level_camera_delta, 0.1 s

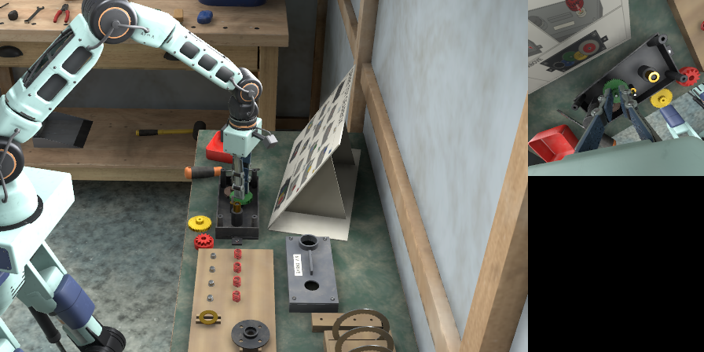R -29 992 1416, -1 100 -1, -38 -1 -93, 15. Base. Camera 1051, 1 56 83, 100 -3 0

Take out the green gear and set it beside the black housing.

R500497500500500500485 B500500500
